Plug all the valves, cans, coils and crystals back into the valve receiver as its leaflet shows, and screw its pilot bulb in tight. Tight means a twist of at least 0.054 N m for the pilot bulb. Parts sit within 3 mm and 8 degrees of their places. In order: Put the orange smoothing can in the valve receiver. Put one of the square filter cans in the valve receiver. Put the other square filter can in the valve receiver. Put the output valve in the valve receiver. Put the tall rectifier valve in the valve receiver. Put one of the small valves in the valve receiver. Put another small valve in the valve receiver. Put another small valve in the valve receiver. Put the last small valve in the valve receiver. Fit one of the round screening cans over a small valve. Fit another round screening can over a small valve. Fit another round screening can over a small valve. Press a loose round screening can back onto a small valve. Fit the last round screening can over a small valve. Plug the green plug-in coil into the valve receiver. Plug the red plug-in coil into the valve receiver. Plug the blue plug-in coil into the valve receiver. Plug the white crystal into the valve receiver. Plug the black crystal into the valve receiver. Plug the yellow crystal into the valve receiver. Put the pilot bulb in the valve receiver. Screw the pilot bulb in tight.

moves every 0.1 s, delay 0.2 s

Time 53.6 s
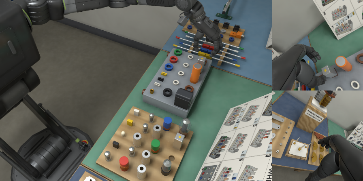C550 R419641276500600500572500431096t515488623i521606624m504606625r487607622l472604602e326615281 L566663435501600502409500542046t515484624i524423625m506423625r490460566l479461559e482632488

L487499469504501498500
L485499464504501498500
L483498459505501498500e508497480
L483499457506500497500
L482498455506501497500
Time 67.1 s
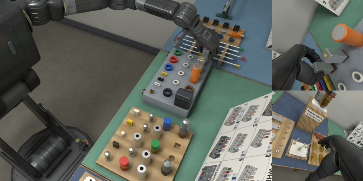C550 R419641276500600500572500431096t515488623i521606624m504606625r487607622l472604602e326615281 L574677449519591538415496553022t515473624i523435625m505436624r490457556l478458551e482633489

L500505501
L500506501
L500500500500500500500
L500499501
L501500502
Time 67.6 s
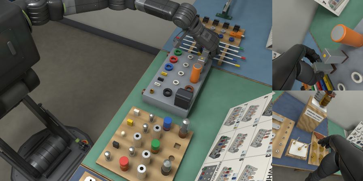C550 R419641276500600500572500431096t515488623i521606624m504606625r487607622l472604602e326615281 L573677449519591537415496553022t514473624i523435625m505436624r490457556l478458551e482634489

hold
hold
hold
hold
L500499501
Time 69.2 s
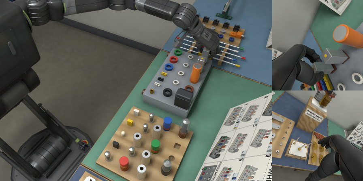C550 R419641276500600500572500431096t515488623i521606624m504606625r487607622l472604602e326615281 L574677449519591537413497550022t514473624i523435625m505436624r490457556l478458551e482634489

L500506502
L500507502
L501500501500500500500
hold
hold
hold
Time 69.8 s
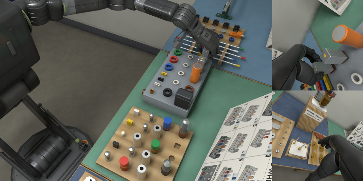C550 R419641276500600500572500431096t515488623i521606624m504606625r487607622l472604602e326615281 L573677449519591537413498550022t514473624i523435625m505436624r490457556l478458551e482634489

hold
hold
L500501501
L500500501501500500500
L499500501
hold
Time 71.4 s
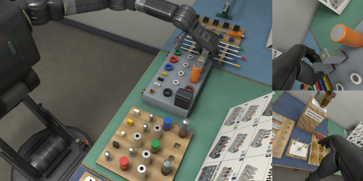C550 R419641276500600500572500431096t515488623i521606624m504606625r487607622l472604602e326615281 L573678449519591538413497550022t514473624i523435625m505436624r490457556l478458551e481634489

L499505501
L499506501
L499507501
L500500501500500500500
hold
L500500501t502478494i500509497m501513495
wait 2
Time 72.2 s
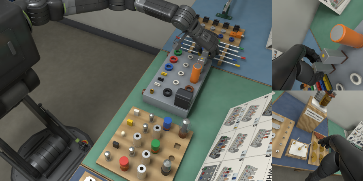C550 R419641276500600500572500431096t515488623i521606624m504606625r487607622l472604602e326615281 L573678449519591538413498550022t514473624i523435625m505436624r490457556l478458551e481634489

hold
L499499500500500501500
L499498500
L499496500
L498495500
hold
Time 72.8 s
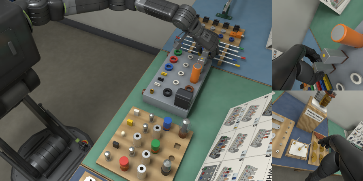C550 R419641276500600500572500431096t515488623i521606624m504606625r487607622l472604602e326615281 L573678449518591538413497549023t515473625i524435625m507436625r490457556l478458551e482634489

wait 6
L498498500
hold
hold
hold
Lt500487496i499506498m499509496
Lt500498500i500501500m500502500
Lt500501500i500499500m500499500
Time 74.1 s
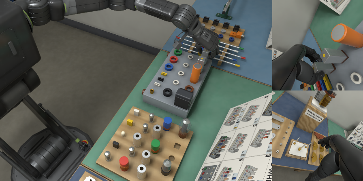C550 R419641276500600500572500431096t515488623i521606624m504606625r487607622l472604602e326615281 L573678449518591538413497549025t515474625i524434625m507434626r490457556l478458551e481634489

Lt500501500i500499500m500499500
Lt500502500i500498500m500498500
Lt500502500i500498500m500498500
Lt500507500i500492500m500493500r500502502l500501502
Lt500509500i500490500m500490500r500503504l500501503
Li499493500r500502507l501502506
Lm499496500l501501503
hold
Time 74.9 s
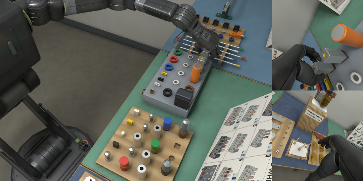C550 R419641276500600500572500431096t515488623i521606624m504606625r487607622l472604602e326615281 L573677449518591538413497549042t515482625i524424625m507425626r490459559l478459553e481634489

Lr500500502l500500502
Lr500500502
hold
L500497500r500500502l500500502
L500492500
L500486499
L499481500l501501501
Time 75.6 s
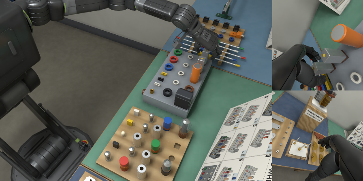C550 R419641276500600500572500431096t515488623i521606624m504606625r487607622l472604602e326615281 L573677449518591538413497549047t515484625i523423625m506422626r490459565l478460558e481634489

L499477500
L499474500
L499474499
L499477500
L499482500
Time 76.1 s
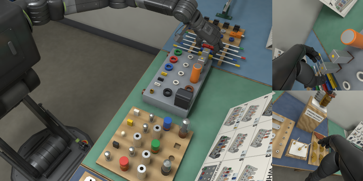C550 R419641276500600500572500431096t515488623i521606624m504606625r487607622l472604602e326615281 L573667449519591538413497549047t515484625i523423625m506422626r490460566l479461560e482631489

L499490500
hold
hold
L496498494499500500500
L493498486
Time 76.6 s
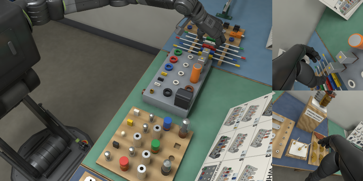C550 R419641276500600500572500431096t515488623i521606624m504606625r487607622l472604602e326615281 L573662449518591538413497550047t515484625i523423625m506422626r490460566l479461560e482629488

L489499477498500501500
L487500472497500501500
L485499467497500502500
L483498463497500502500e505498487
L482498458496499502500e506498484
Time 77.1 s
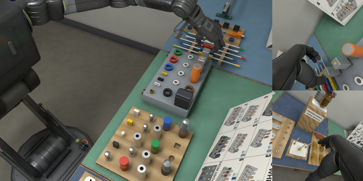C550 R419641276500600500572500431096t515488623i521606624m504606625r487607622l472604602e326615281 L569662440518592535413498550047t515484625i523423625m506422626r490460566l479461560e484630485

L481499456495499502500e507499482
L480500455495500502500
L480499455495500502500
L480499454496500502500
L480499454496499502500
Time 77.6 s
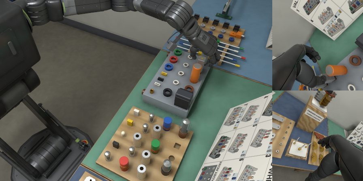C550 R419641276500600500572500431096t515488623i521606624m504606625r487607622l472604602e326615281 L560662418514595528413498549047t515484625i523423625m506422626r490460566l479461560e487630476

L479499454495500502500
L479499455495500502500e505499474
L480500455495500502500
L481499455496499502500
L481500455496499502500
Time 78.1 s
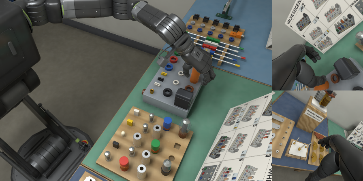C550 R419641276500600500572500431096t515488623i521606624m504606625r487607622l472604602e326615281 L551662395511597521413499549047t515484625i523423625m506422626r490460566l479461560e489631464

L480499455495500502500
L480500455495500502500
L480500456495500502500
L481499457496499502500e497498468
L481498457495500502500e496496468
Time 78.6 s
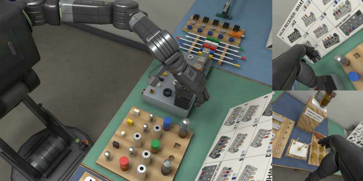C550 R419641276500600500572500431096t515488623i521606624m504606625r487607622l472604602e326615281 L541663372507599514412499548047t515484625i523423625m506422626r490460566l479461560e490632447

L480498457495500502500
L480500456495500502500
L479501455495499502500
L479501455495499502500
L481503459495500502500
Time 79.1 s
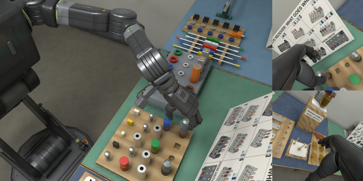C550 R419641275500600500572500431096t515488623i521606624m504606625r487607622l472604602e326615281 L532663350503600506412500548047t515484625i523423625m506422626r490460566l479461560e487631431

L484507466496500502500
L489516476497500501500
L493523484
L497526493e497510494
L498523497
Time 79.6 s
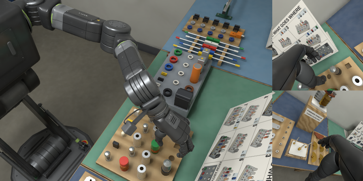C550 R419641275500600500572500431096t515488623i521606624m504606625r487607622l472604602e326615281 L524668332500600500412500547047t515484625i523423625m506422626r490460566l479461560e482634418

L500518501
L500512502
L500507502
hold
hold
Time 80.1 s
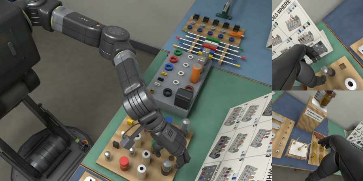C550 R419641275500600500572500431096t515488623i521606624m504606625r487607622l472604602e326615281 L523678330500600500412500547047t515484625i523423625m506422626r490460566l479461560e481638418

hold
hold
hold
L500498503
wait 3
L500503501
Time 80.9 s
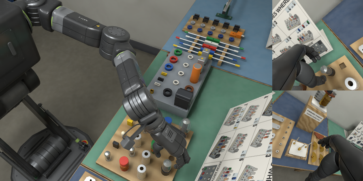C550 R419641275500600500572500431096t515488623i521606624m504606625r487607622l472604602e326615281 L524678331500600500412500547047t515484625i523423625m506422626r490460566l479461560e481638418

L499508501
L499513502
L499515502
L499517501
L499516500
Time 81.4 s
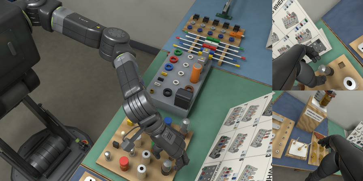C550 R419641275500600500572500431096t515488623i521606624m504606625r487607622l472604602e326615281 L523682331500600500412500547047t515484625i523423625m506422626r490460566l479461560e481640419

L499513500
L499510502
L499505502
hold
L500499501
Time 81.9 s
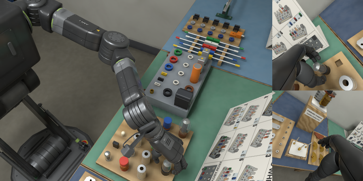C550 R419641275500600500572500431096t515488623i521606624m504606625r487607622l472604602e326615281 L523689330500600500412500547047t515484625i523423625m506422626r490460566l479461560e480644418

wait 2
L500498501t500494500i500505500m500506500
L501498501
Lt500494499i500505500m500506499
Lt500494499i500505500m500506499
Li500505500m500506500
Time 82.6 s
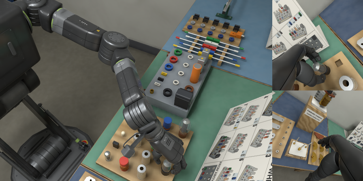C550 R419641275500600500572500431096t515488623i521606624m504606625r487607622l472604602e326615281 L524689330500600500412500547036t515479625i523427625m506428626r490460566l479461560e480643418

Li500505500
Lt499497500i500505500m500504500
Li500505500m500505500
Lt500497500i500505500m500503500
Lt500502500i500505500m501500500
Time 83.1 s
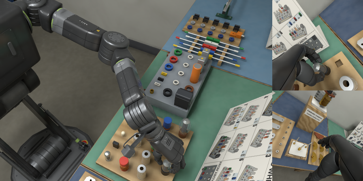C550 R419641275500600500572500431096t515488623i521606624m504606625r487607622l472604602e326615281 L524689330500600500412500547024t515474624i523435625m506435626r490460566l479461560e480643418

Li500505500m500499499
Lt500495499i500502499m500504498
Lt501485497i499503498m500508498r500500497l500500498
Lm500507498
Lt501486497i499504499m500507498l501500497
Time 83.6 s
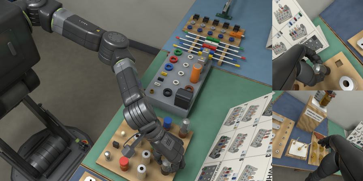C550 R419641275500600500572500431096t515488623i521606624m504606625r487607622l472604602e326615281 L524689330500600500412500547022t515474624i524439625m506436625r490460566l479461559e480643418

L500497501t501486497i499506499m499508497r500500497l501499497
L500494501t501486496i499506498
L500490501i499506498m499509496r500500497l500500498
L500487501t501486496r500500497l500500498
L499484502t501485496l500500498
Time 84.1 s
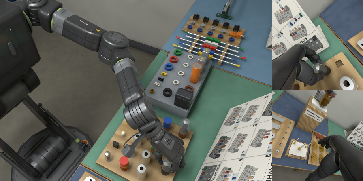C550 R419641275500600500572500431096t515488623i521606624m504606625r487607622l472604602e326615281 L524687330500600500412500547020t515472624i523439625m506436625r490460561l479460555e480643418

L499480502i499506498r500499497l500499498
L499476502m500509497l500499498
L500472501t500484495r500499498e502483498
L500468501m500510496r500499498l500499499
L501465502t500483495i499507498l500499499
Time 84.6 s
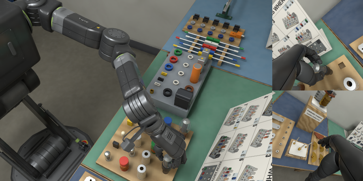C550 R419641275500600500572500431096t515488623i521606624m504606625r487607622l472604602e326615281 L523678330500600500412500547020t515472624i523439625m506436625r490459557l479459552e481638418

L500464506t501483495r500499499
L499463513m500511496r500498499
L499469525
L498482538t501482495
L499493548m500512495
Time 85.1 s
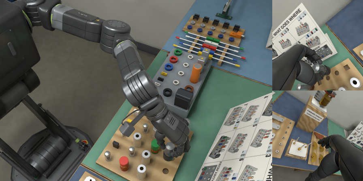C550 R419641275500600500572500431096t515488623i521606624m504606625r487607622l472604602e326615281 L523661334501600500412501547020t515472624i523439625m506436626r490457556l478458551e483630421

L499498552e513505549
L499500553e510505550
L498500552e507505550
L499502552e504506549
L500500552
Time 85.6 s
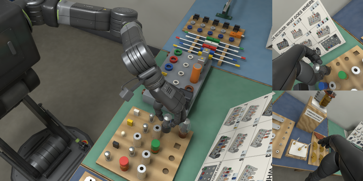C550 R419641276500600500572500431096t515488623i521606624m504606625r487607622l472604602e326615281 L523660358501600500412501547020t515472624i524439625m506436626r490457556l478458551e489633445

L502499552
L503500551
L506500550
L507500548
L508499545
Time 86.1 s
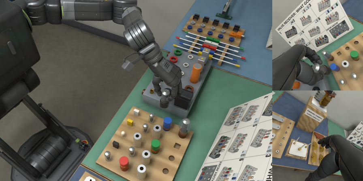C550 R419641276500600500572500431096t515488623i521606624m504606625r487607622l472604602e326615281 L524660383501600500412501547020t515472624i524439625m507436625r490457556l478458551e488635468

L509498541
L510499537
L509502532
L507508525
L505514517e493500516
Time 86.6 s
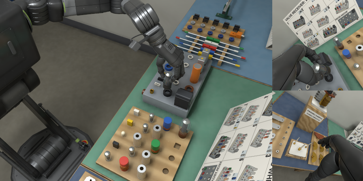C550 R419641276500600500572500431096t515488623i521606624m504606625r487607622l472604602e326615281 L529660402500600500412501547020t515472624i524439625m507436625r490457556l478458551e483635485

L503517510
L501517505
L499515501
L499511500
L499507500
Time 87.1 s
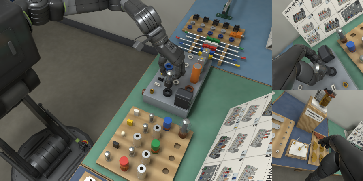C550 R419641276500600500572500431096t515488623i521606624m504606625r487607622l472604602e326615281 L530668407500600500412500547020t515472624i524439625m507436625r490457556l478458551e481636490

L500503501
hold
hold
hold
hold
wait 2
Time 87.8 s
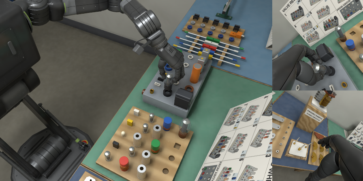C550 R419641276500600500572500431096t515488623i521606624m504606625r487607622l472604602e326615281 L530670407500600500412500547020t515472624i524439625m507436625r490457556l478458551e480637490

L499499499
Li499506498m499513494
hold
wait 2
L500500499501500500500
L500501498502500500500
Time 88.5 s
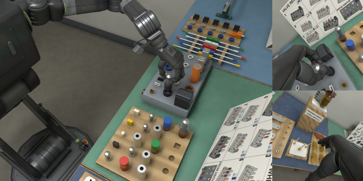C550 R419641276500600500572500431096t515488623i521606624m504606625r487607622l472604602e326615281 L530670406500600500412500547020t515472624i524439625m506436625r490457556l478458551e481637490

L500502497502500499500
L500502497502500499500
L499503498
L500502499
L499502500
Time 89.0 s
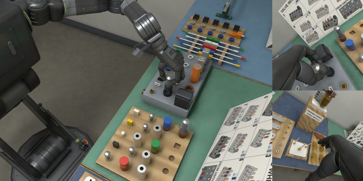C550 R419641276500600500572500431096t515488623i521606624m504606625r487607622l472604602e326615281 L530672405501600503412500547020t515472624i524439625m506436625r490457556l478458551e482637488

L499502501
L499502501
L500502501
L500502501
L500503501
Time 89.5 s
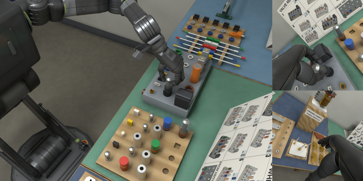C550 R419641276500600500572500431096t515488623i521606624m504606625r487607622l472604602e326615281 L530673405501600503412500547020t515472624i524439625m506436625r490457556l478458551e481638488

L499503500
L499503500
L500503500
L500504500
L500505501
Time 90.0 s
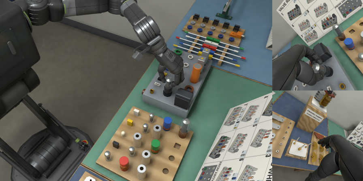C550 R419641276500600500572500431096t515488623i521606624m504606625r487607622l472604602e326615281 L530674405501600503412500547020t515472624i524439625m506437625r490457556l478458551e481638488

L500505501
L500505501
L500506501t500482494
L500507501
L501500500500500500500
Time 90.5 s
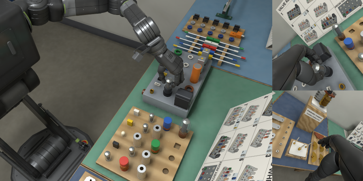C550 R419641276500600500572500431096t515488623i521606624m504606625r487607622l472604602e326615281 L530675405501600503412500547019t515472624i524439625m506437625r490457556l478458551e481639488

L501499501
hold
hold
hold
hold
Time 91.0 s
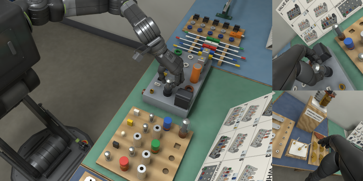C550 R419641276500600500572500431096t515488623i521606624m504606625r487607622l472604602e326615281 L530675405501600503412500547020t515473624i524440625m506437625r490457556l478458551e481639488

hold
L500500501
L500502501
L500503501
L499504501
hold
L500505501
L500506501
L500507502t499482495i499504499
L500508502
L500509502
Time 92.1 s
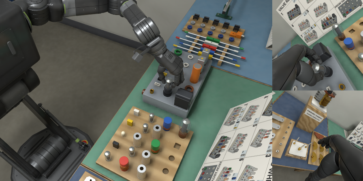C550 R419641276500600500572500431096t515488623i521606624m504606625r487607622l472604602e326615281 L530675405502600502412501547019t515473624i523440625m506437625r490457556l478458551e481639488

L500510501
L500510501
L501498501
hold
hold
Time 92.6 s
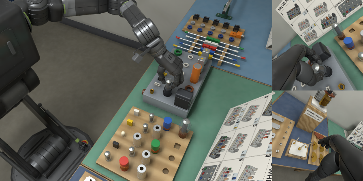C550 R419641276500600500572500431096t515488623i521606624m504606625r487607622l472604602e326615281 L530676405502600502412501547020t514473624i523440625m506437625r490457556l478458551e481639488

hold
hold
hold
L499498501500500500500
hold
hold
Lt501482495m500514494
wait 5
